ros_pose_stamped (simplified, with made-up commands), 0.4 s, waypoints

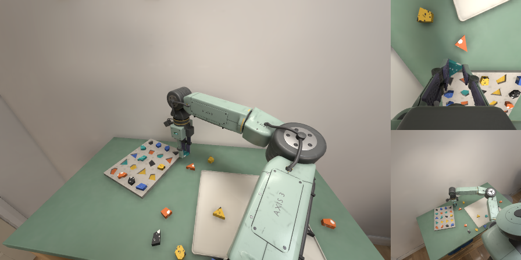R 719 116 69, 0 -1 -100, -92 38 0, 28. Base. Camera 245 10 492, 84 10 -54, 11 -99 0
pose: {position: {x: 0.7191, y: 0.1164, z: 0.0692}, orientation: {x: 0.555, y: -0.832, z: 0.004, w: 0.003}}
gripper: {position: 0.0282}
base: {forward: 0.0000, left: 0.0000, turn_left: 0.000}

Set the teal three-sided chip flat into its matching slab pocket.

pose: {position: {x: 0.6930, y: 0.2622, z: 0.0696}, orientation: {x: 0.407, y: -0.914, z: 0.000, w: -0.001}}
gripper: {position: 0.0224}
base: {forward: -0.0001, left: -0.0001, turn_left: 0.000}
